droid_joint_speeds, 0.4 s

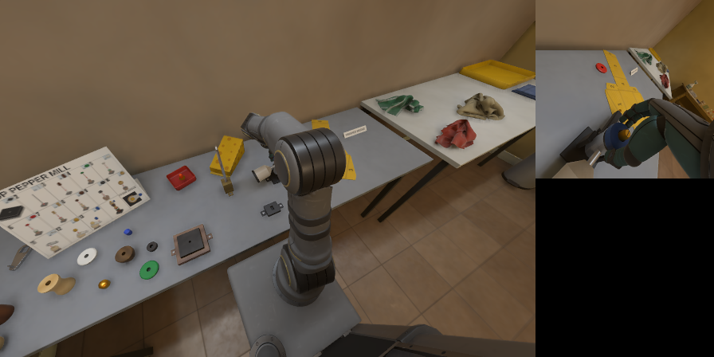R joints 9 13 4 107 -43 62 104, 452 -141 125, 0 0 -100, 5 -100 0, 47, tips 12 10 105, 20 69 106, 5 69 105. Torso joints 353. Base. Head -26 52. Camera 7 126 638, 56 -27 -79, -44 -90 0

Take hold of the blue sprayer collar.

[0.29, -0.36, -0.14, 0.43, 0.76, -1.23, -2.31, 0.43, 0.000, 0.000, 0.000, 0.000, 0.000, 0.000, 0.000, 0.000, 0.000, 0.000, 0.000, 0.000, 0.000, 0.00, 0.00]
